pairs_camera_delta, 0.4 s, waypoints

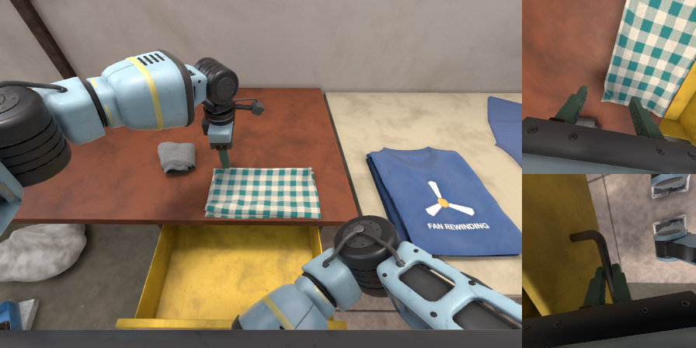R -59 384 494, 2 37 93, 0 93 -37, 12. L -90 -55 618, 0 62 79, -1 79 -62, 65. Base. Head 0 50. Camera 1343, 0 -64 -77

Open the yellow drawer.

R: position x=-2 y=+17 z=-7 rotation rx=-2.5 ry=-0.5 rz=+0.8 grip=-11 | L: position x=-1 y=+0 z=-2 rotation rx=+0.1 ry=+0.0 rz=+0.0 | base forward=+0 left=+0 turn_left=+0.0 | head pan=-0.2 tilt=+0.2
